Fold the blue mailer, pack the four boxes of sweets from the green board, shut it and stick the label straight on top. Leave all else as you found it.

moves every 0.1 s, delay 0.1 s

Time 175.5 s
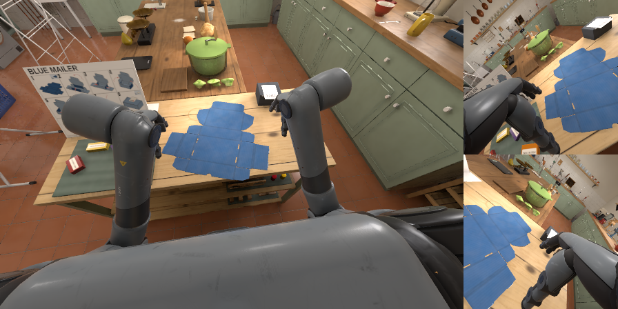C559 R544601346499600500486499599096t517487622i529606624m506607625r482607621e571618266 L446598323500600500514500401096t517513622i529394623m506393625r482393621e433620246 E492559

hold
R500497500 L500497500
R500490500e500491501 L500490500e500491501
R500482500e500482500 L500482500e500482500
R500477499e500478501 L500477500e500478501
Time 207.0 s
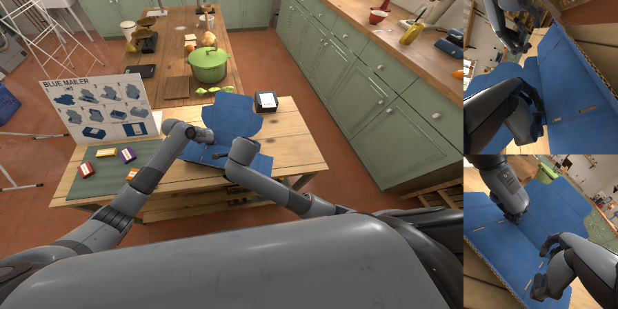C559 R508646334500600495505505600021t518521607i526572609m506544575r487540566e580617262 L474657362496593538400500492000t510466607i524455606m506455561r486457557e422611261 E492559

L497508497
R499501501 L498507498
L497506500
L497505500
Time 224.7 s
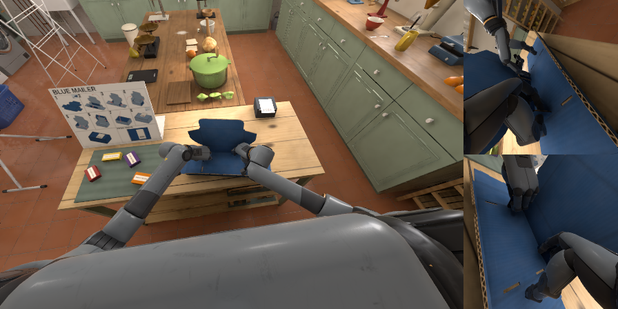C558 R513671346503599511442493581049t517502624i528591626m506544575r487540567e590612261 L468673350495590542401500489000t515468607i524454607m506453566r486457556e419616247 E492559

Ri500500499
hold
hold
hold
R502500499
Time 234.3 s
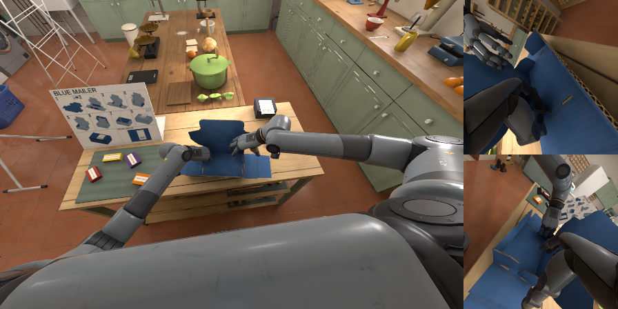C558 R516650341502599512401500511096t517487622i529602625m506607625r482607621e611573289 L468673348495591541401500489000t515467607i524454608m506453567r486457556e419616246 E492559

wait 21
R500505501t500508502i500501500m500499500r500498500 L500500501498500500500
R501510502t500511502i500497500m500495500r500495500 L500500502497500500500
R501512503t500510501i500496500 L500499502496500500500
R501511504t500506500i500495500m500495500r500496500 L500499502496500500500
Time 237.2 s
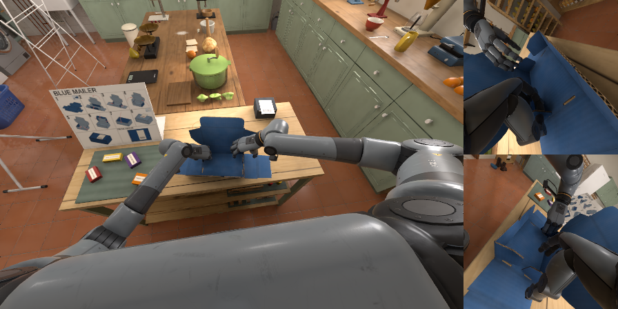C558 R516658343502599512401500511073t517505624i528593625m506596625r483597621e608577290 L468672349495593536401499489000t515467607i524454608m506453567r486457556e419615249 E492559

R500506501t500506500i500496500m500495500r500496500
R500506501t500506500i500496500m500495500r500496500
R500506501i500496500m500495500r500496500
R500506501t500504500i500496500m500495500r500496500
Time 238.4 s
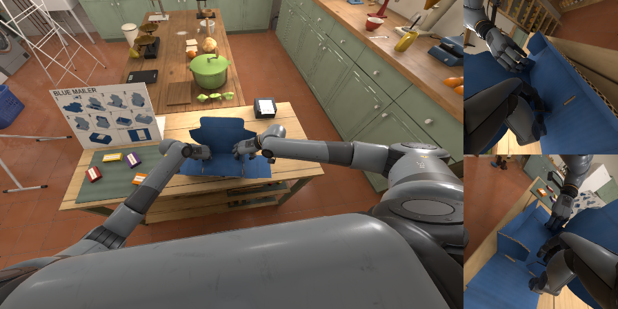C558 R516666344501599512401500511043t517517624i526577625m506577625r484581621e606580290 L468672349495593536401499489000t515467607i524454608m506453567r486457556e419615249 E492559

R500506501t500503500i499495500m500495500r500495500
R500506501t500503500i499495500m500495500r500495500
R500506501t500503500i499494500m500495500r500495500
R501506501t500504500i499494500m500495500r500495500
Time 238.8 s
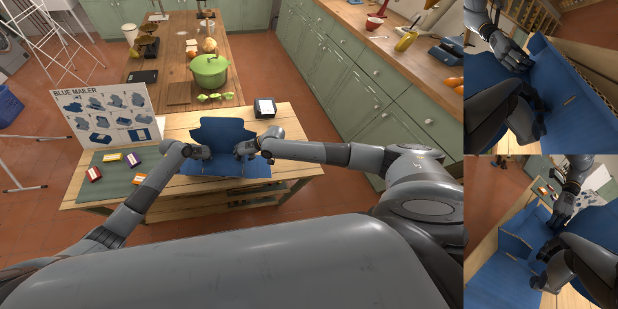C558 R516668345501599512401500511033t517521624i526570625m506571625r485575621e605582291 L468672349495593536401499489000t515467607i524454608m506453567r486457556e419615249 E492559

R500506500i499494500m500495500r500494500
R500505500t499504500i499494500m500495500r500494500
R500505501t499504500i499494500m500495500r501494500
R500505501t500504500i499494500m500494500r501494500
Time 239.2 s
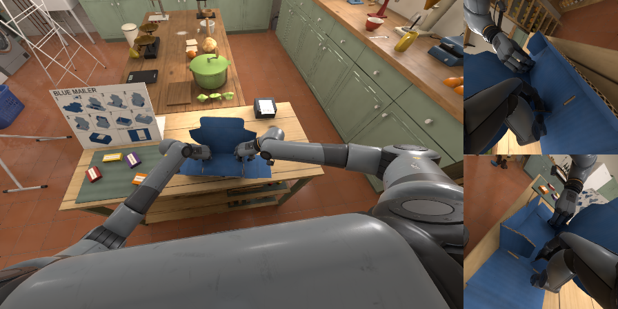C558 R517671345501599512401500511020t517526624i525562625m506564625r486566621e604583291 L468672349495593536401499489000t515467607i524454608m506453567r486457556e419615249 E492559

R500504501t500505500i499494500m500494500r501494500
R500504500t500505500i499493500m500494500r501494500
R500503500t500505500i499493500m500494500r501494500 Lt506475486i499519481
R500502500t500505500i499494499m500494500r501494500
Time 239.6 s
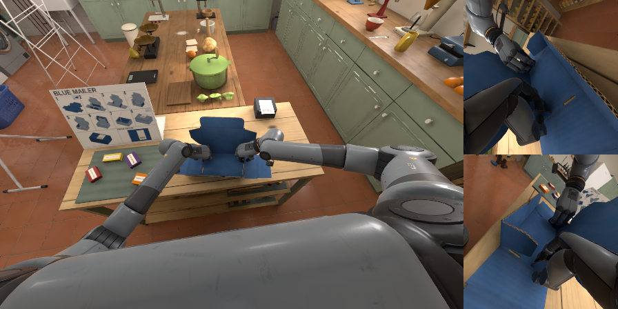C558 R516672345501599512401500511007t517532624i524554625m506556625r486559621e603584291 L468673349495593536401499489000t515467607i524454608m506453567r486457556e419615249 E492559

R500502501t500505500m500494500r501494500
R500503500t500505500r501494499
R501503500t501507498i500496499m500497499r500498499
R501504500t503522491i499488495m500494496r500496498
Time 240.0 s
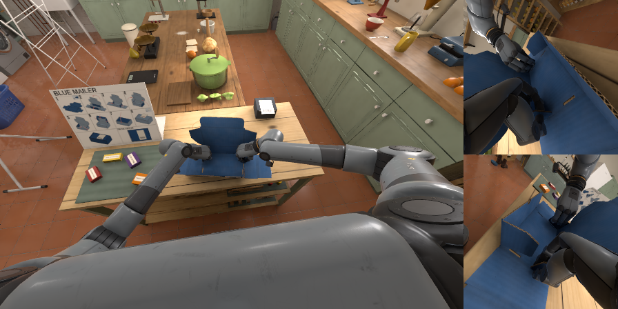C558 R516673345501599513401500510000t517535624i524550624m506553625r487555621e603584291 L468673349496593536401499489000t515467607i524454608m506453567r486457556e419615249 E492559

Rt505535482i498481490m500489493r500494497 Lt506476487i499517483
Rt506538479i498479488m500488493 Lt505480491i499514487
Ri498478488m500487493
Ri498477488 Lt505481492i499514488
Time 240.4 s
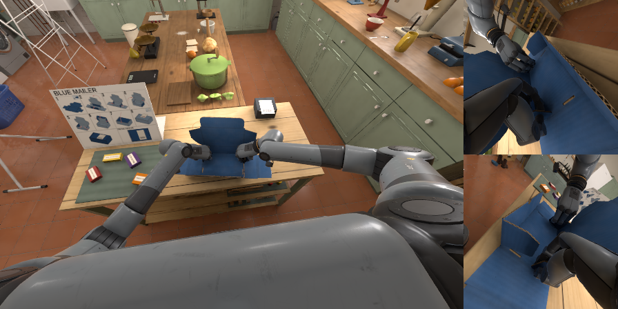C558 R516673345501599513401500510000t516538623i524550624m506552624r487555621e603584291 L468673349495593536401499489000t515467607i524454608m506453567r486457556e419615249 E492559

Lt503485494i499511491m500501499
R502504500 L500499501t501495498i500504497m500500499
R502505500 L500498501t500501500i500499500m500499500
R502507500 L500496501t500501500m500501500
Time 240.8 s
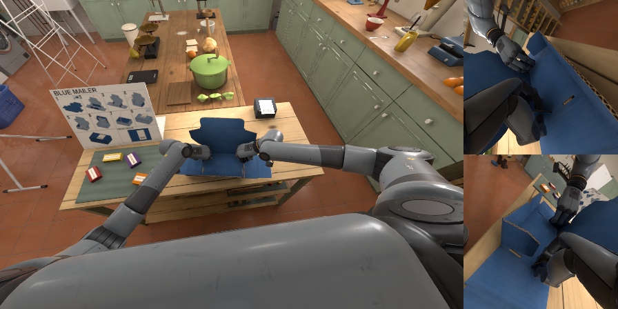C558 R516673345501599513401500510000t516537623i524549624m506552624r487554620e603584291 L468672349495593536401499489000t515469608i524454608m506452567r486457556e419615249 E492559

R502508500 L500496501t500502500i500498501m500501500
R502510500 L500496501t500502499i500498501
R502511500 L500495501t501505499i501493501m500501500r500501502
R503511500 L500488499t502509500i502484500m500502504r500501505
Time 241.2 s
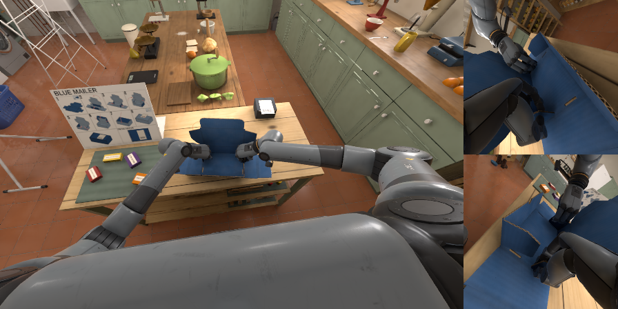C558 R516674346501599513401499510000t516536623i524548624m506551624r487553620e602585292 L468670349495593536401499489004t515472607i524450609m506453567r486457557e418615250 E492559

L500479496t502512500i502480500m500502506r500501505
R503511500499500499500 L498475493t501514505i502480500m500502505r500501505
L494477490500499501500t501515512i502481505m500501503r500501505
L488484483501496503500t500516515i501482513m500501502r500501504e493502476
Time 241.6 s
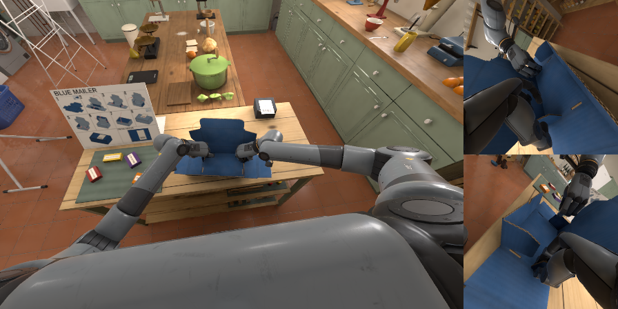C558 R516674346501599513401499510000t516536623i524548624m506551624r487553620e602585292 L466659345494593537401498488036t517491617i527421613m506456574r487459565e415614246 E492559

L483490476502493504500t500515510i501488514r500501503
L480494472503492504500t500508504
L478496472503492504500t500501501i500497504
L479497473503492504500t500497500i500498501
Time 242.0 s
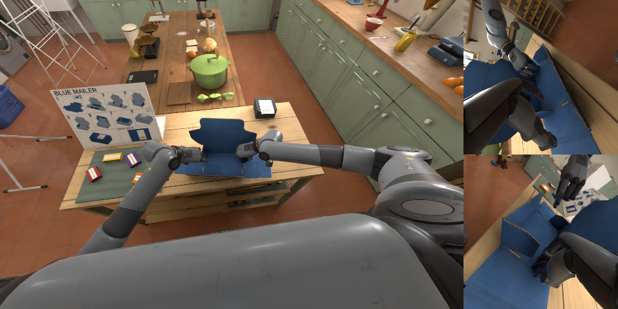C558 R516673346501599513401499510000t516536623i524548624m506551624r487553620e602585292 L456656332484590540403494476051t516501624i527410625m506456575r487460567e412614230 E492559

L480497473503492504500t500496500
L480496473503492505500
L480496473503492505500e504492458
L479497472503492504500e507490457
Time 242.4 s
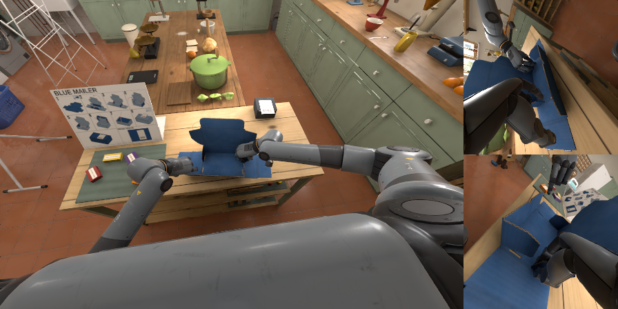C558 R516674346501599513401499510000t516536623i524548624m506551624r487553620e602585292 L448654321475587542407490465048t517498624i528410625m506456575r487460567e412611211 E492559

L480499475503493504500
L487514485502496503500
L495530497
L499539502
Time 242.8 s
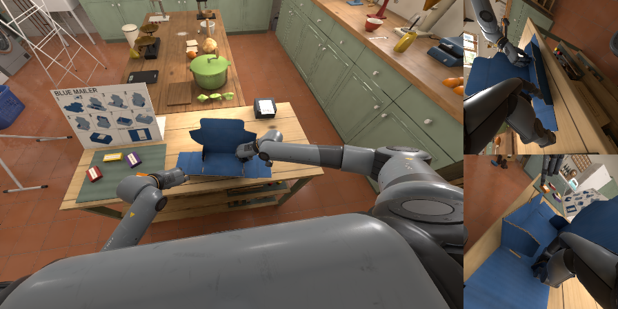C558 R516674346501599513401499510000t516536623i524548624m506551624r487553620e602585292 L442661314469585543410488459048t517498624i528410625m506456575r487460567e414608201 E492559

L500537505
L497522516498500500500
L494507528496500498500e495509530
L496499534491501495500e489508543
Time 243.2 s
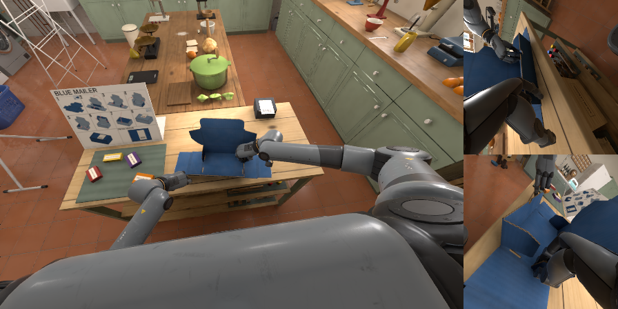C558 R516674346501599513401499510000t516536623i524548624m506551624r487553620e602585292 L441669321471587539409488459048t517498624i528410625m506456575r487460567e414611208 E492559

L501497535486502493500e485506552
L507496532485503490500e488503553
L513496528486504487500e495501548
L518497523486504486500i500499500
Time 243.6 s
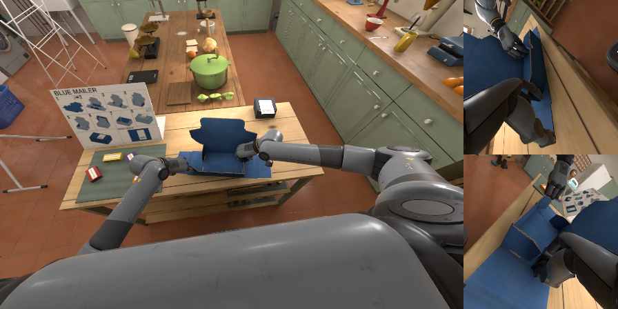C558 R516674346501599513401499510000t516536623i524548624m506551624r487553620e603585292 L445668332487597521406494467047t516498624i527411625m506456575r487460567e410613229 E492559

L522498519486504487500
L524501513486504488500i500498500
L525503507486504488500
L526505500488505490500
